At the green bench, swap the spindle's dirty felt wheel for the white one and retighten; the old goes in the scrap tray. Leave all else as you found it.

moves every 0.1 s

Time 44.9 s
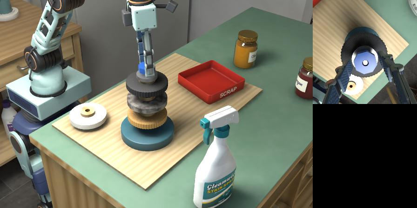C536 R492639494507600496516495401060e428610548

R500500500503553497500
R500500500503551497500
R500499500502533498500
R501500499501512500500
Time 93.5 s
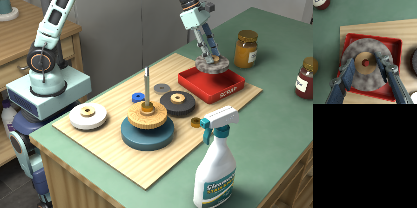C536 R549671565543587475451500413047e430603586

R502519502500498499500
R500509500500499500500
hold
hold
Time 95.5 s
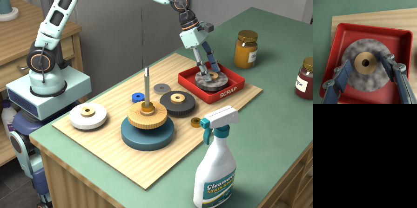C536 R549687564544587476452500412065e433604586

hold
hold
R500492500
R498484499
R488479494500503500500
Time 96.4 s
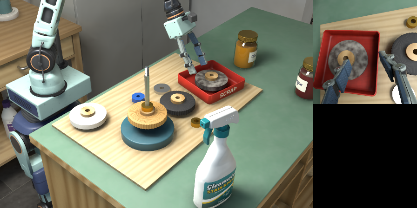C536 R532674556541586471442500419065e419598585

R454491476500510501500
R454494477500510501500
R453495476500511501500
R452496476500512501500
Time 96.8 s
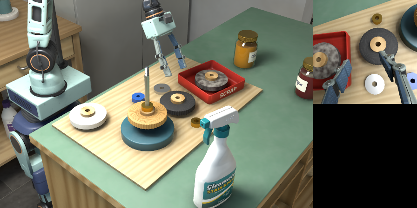C536 R512672545536586465430500429065e403593583

R453497476500512501500
R452498476500512501500
R453499476500512500500
R453500476500512500500
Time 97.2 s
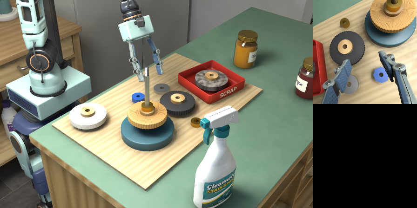C536 R491671534530586459418501442065e387592581

R453501477500511501500e470502496
R453502477500511501500
R454503477500511501500
R453505477500511501500
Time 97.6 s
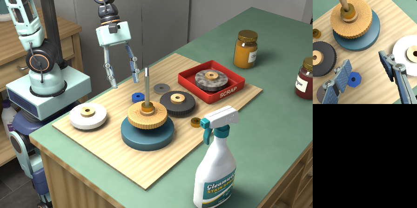C536 R470672524522586455410501456065e373594581

R454506477500510501500
R453508477500510501500
R455510478500510501500
R460514480500509501500
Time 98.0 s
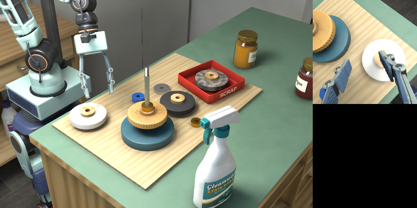C536 R450676514515587452405500470065e362596583

R467516484500507501500
R479516489500504500500
R490513495500503500500
R496508498
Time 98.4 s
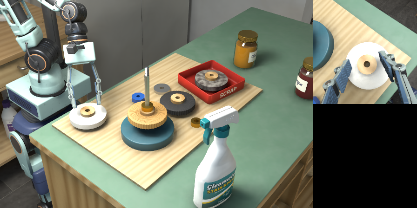C536 R442682510512587452403501476065e359597584

hold
hold
hold
R501506501
R501512502
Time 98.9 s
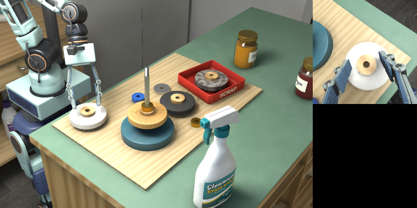C536 R442683510512587452403500476065e360597584

R500514502
R500512501
R500507501
R500502500
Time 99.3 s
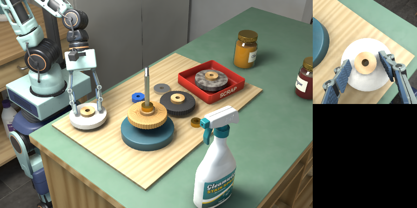C536 R442688510512587452403500476065e362596584

hold
R500500500500500500476
R500500500
hold
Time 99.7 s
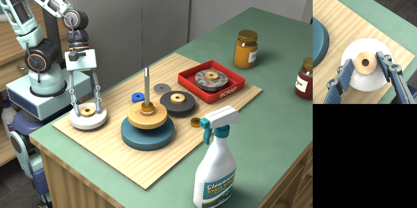C536 R442688510512587452403500476049e362596584

hold
hold
hold
R500500500500500500493
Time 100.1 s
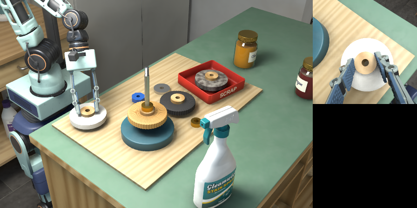C536 R442688510512587452403500476046e362596584

R500500500500500500504
hold
hold
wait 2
R500492500
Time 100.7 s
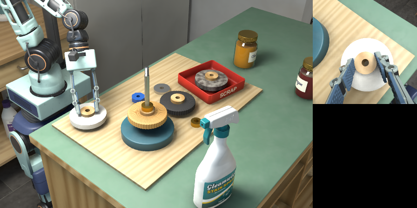C536 R442688510512587452403500476046e362596584

R500481500499499500500
R502469499
R504460499500498500500
R507453498501497500500
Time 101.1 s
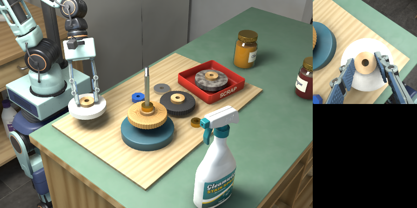C536 R443676510513586451403500474046e357598585

R510447496500496500500
R514447495500496500500
R519449494500496500500
R523452492499496501500
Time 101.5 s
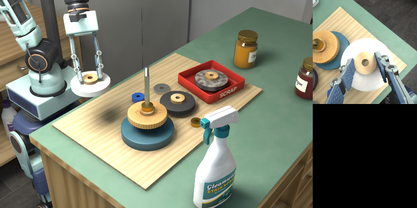C536 R449652508516587453405500468046e360597582

R527454491499496500500
R531457490500496500500
R533459489499496500500
R537462488499496499500
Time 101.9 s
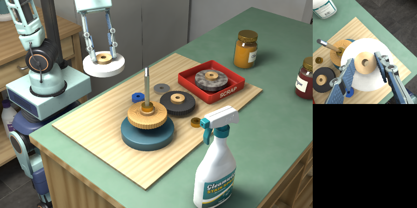C536 R462633504518587454407500462046e375593580

R540466487499496499500
R544471485499496500500
R547478484499496500500
R544490485499497499500
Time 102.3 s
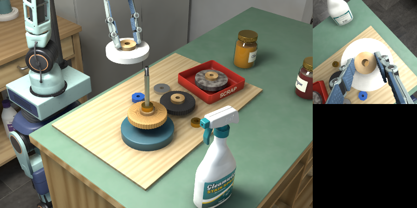C536 R478621499521587455410499457046e401593578

R537502487499498499500
R521510492
R508513497499499499500
R500508500
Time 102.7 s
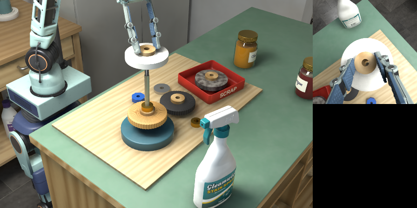C536 R492623495522587455411499455046e411596576

hold
hold
R501501500
hold
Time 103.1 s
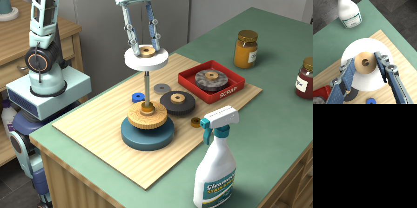C536 R492624495523586455411500454046e410595576

R500502500
R500504500
R500506500
R500506500
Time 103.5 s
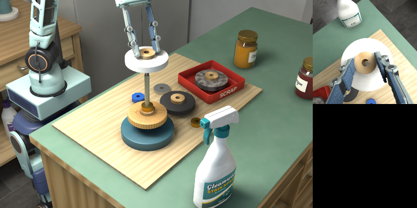C536 R492626495523586455411500454046e410595576

R500505500
R500504500
R500503500
hold
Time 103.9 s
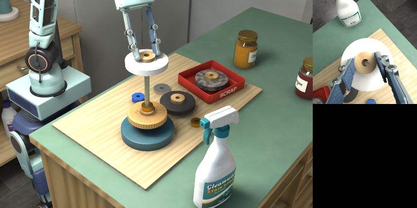C536 R492628495523586455411500454046e409595577

hold
hold
R500506500
R500514500
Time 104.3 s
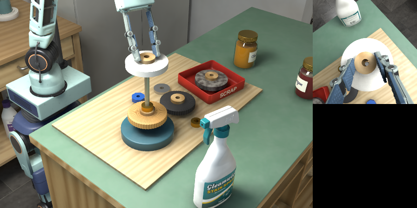C536 R492629495523586455411500454046e409595577

R500523500
R499529500
R499534500
R500535500
